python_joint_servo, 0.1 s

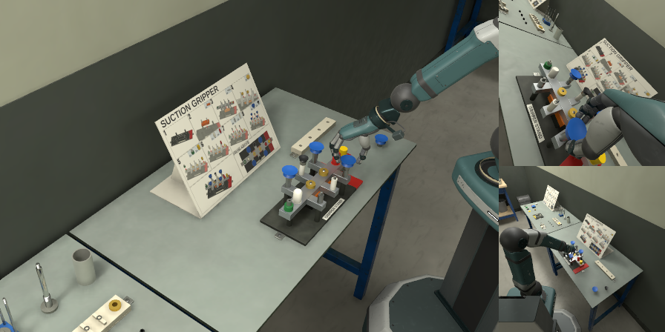R joints 29 1 138 3 1, 435 -189 965, 2 0 -100, 87 -50 1, 41, tips 14 17 124, 24 73 125, 6 73 125. Torso joints 593. Base. Camera 1161 869 1906, -29 -73 -62, -94 34 5
arm.servo_j([0.504, 0.016, 2.412, 0.056, 0.017])
arm.gripper.move(0.041)
arm.move_thumb(0.014, 0.017, 0.124)
arm.move_index(0.024, 0.073, 0.125)
arm.move_middle(0.006, 0.073, 0.125)
torso.move(0.593)
base.move(0.000, 0.000, 0.000)

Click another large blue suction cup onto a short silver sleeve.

arm.servo_j([0.504, -0.011, 2.402, 0.094, 0.018])
arm.gripper.move(0.054)
arm.move_thumb(0.015, 0.013, 0.124)
arm.move_index(0.024, 0.080, 0.125)
arm.move_middle(0.006, 0.081, 0.125)
